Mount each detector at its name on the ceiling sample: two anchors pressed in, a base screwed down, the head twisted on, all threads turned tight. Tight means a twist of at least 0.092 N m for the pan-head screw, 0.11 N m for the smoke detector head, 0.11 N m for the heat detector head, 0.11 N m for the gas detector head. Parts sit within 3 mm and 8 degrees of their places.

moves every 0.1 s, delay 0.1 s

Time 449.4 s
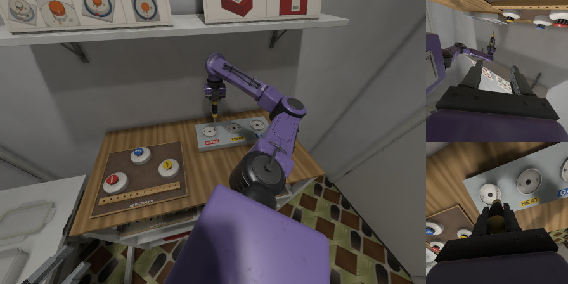C549 R502611404500600500600500505030e563574350 L416612255545506589411500545060e415579131 E438549

hold
R501501500499521501500
R502501500499542501500
R502502500499560501500
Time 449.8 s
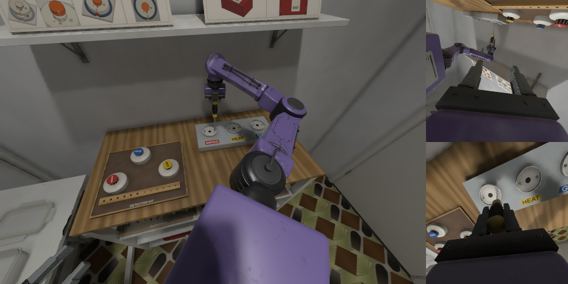C549 R502611404500600500600500494030e564574350 L416612255545506589411500545060e415579131 E438549

R502502499500565500500e503494498 Le500500499
R502502498500566500500
R501502498499567500500
R501502498499567500500
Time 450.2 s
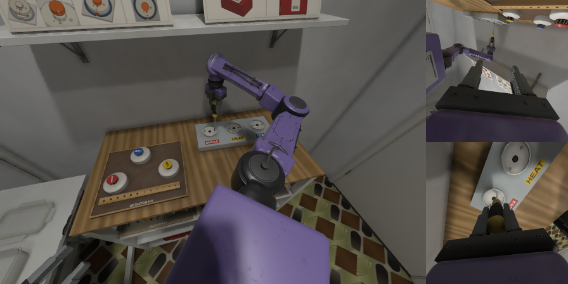C549 R503610404500600501570501429030e565572350 L416611255545506589411500545060e415579131 E438549

R501502498499567500500
R500502498499566500500
R500502498499566500500
R499502498499566500500
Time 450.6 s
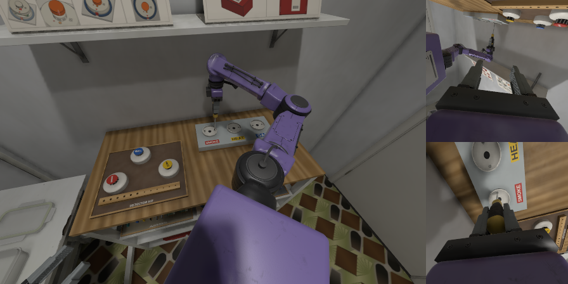C549 R503611403500600501501501400030e565571349 L416611255545506589411500545060e415579131 E438549

R499502498499566500500
R499502498500566500500
R499502498500566501500
R498502498500567501500
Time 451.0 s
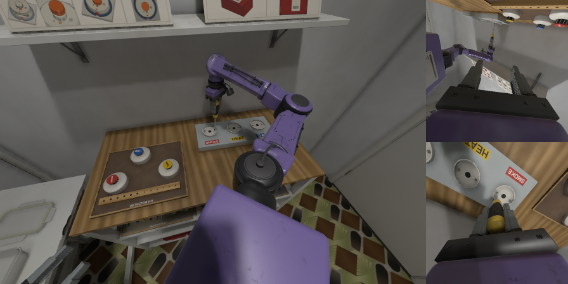C549 R503611402500600500432501427030e566570349 L416611255545506589411500545060e415579131 E438549

R498502499499567501500
R497502500499567500500
R497502500499566500500
R497502500499566500500
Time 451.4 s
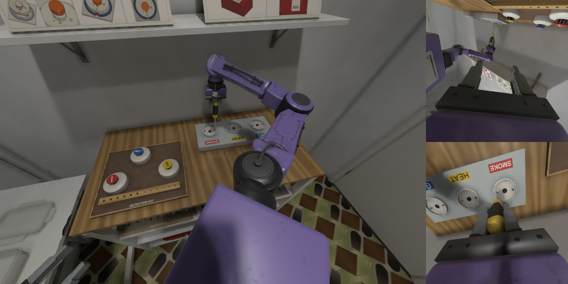C549 R502611402500600500400500494030e566569348 L416611255545506589411500545060e415579131 E438549

R498502500500566501500e499493500
R498502501500566501500
R498501501500562500500
R498499501499540500500
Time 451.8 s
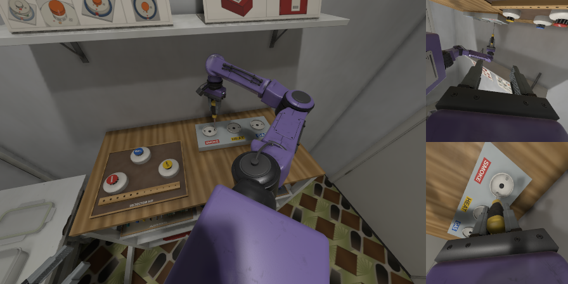C549 R501611402500600501423499564030e565567349 L416611255545506589411500545060e415579131 E438549

R499498501499511500500
R501497499500476500500
R502497498500451501500
R502498498500436500500
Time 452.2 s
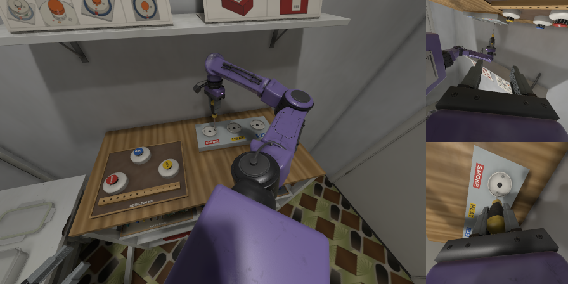C549 R501610402500600500429500571030e565567349 L416611255545506589411501545060e415579130 E438549

R502499499500430500500
R502500500500429500500
R503500500500428500500
R503500500500428500500
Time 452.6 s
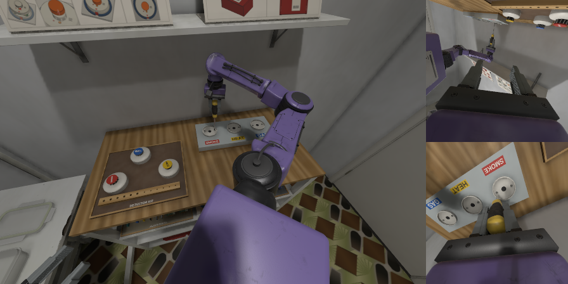C549 R502610402500600500400500499030e566568348 L416611255545506589411501545060e415579130 E438549

R503500501500428500500
R502499502501428500500
R502500502501429500500
R501500502501429500500
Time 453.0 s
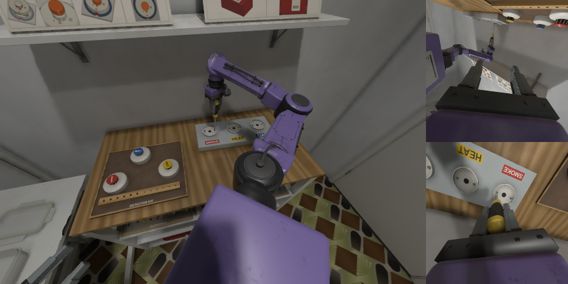C549 R503610402500600500433500426030e566570348 L416611255545506589411500545060e415579131 E438549

R501500502500429499500
R500499502500428499500
R499499502500428500500
R499499502500428500500
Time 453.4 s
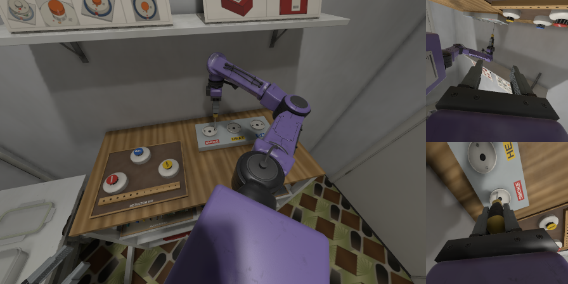C549 R503610403500600500509500400030e565572349 L416611255545506589411500545060e415579131 E438549

R499500502500432500500
R499502501500451500500
R499503501500477500500
R500503499500513500500e503497499
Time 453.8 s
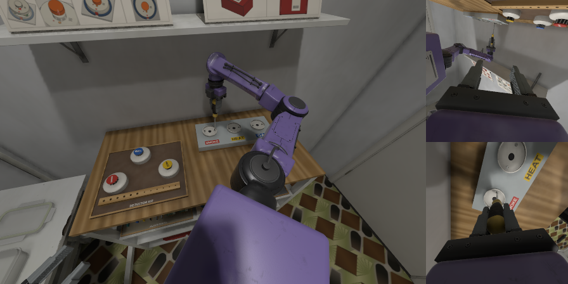C549 R503610404500600500572500430030e564573349 L416611255545506589411500545060e415579131 E438549

R501503498500542500500
R501502498500561501500
R501502498499564500500
R500501499499547500500
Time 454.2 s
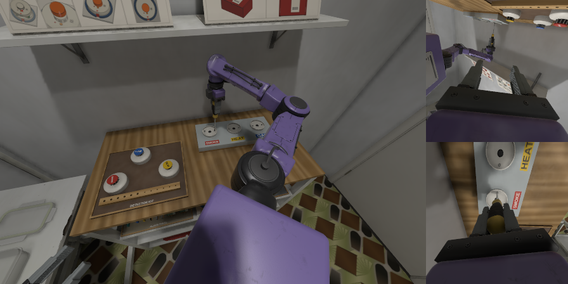C549 R503611403500600501535501406030e565573349 L416612255545506589411500545060e414579131 E438549

hold
R500501500500509500500
hold
hold
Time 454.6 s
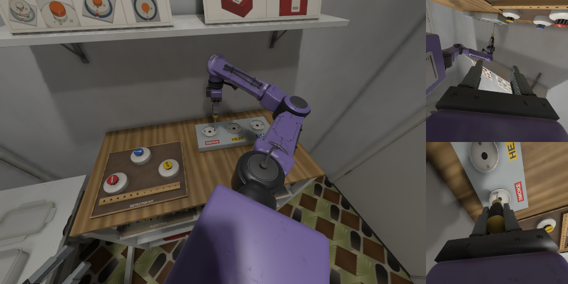C549 R503611403500600500504500400030e565572349 L416612255545506589411500545060e415579131 E438549

hold
R500501499499522500500
R500501498500545500500
R499501497500564500500
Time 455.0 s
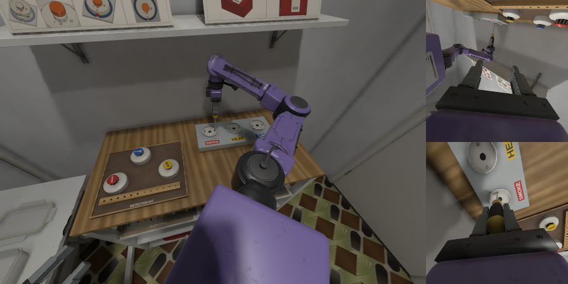C549 R503611403500600500493500400030e565572349 L416612255545506589411500545060e415579131 E438549

R499501498500570500500
R499501498499572501500
R498501499499572501500
R498501499500572501500
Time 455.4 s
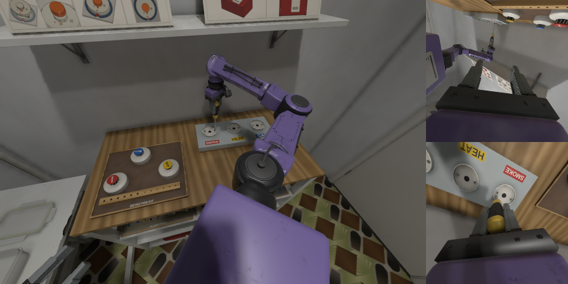C549 R503611402500600500423500436030e566571349 L416612255545506589411500545060e415579131 E438549

R497502499500571500500
R497501500500571500500e499492500 Le500500499
R497501500500567500500
R498501501499548501500
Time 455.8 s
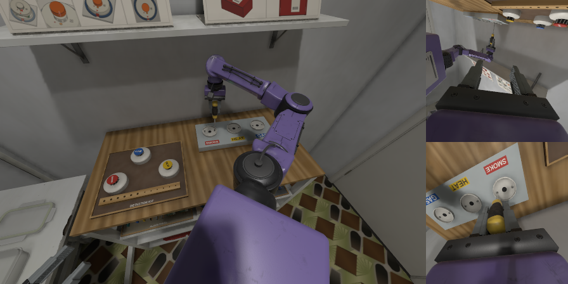C549 R502611402500600500401500512030e566569349 L416612255545506589411500545060e415579131 E438549

R499501500500527501500
R500501500
hold
hold
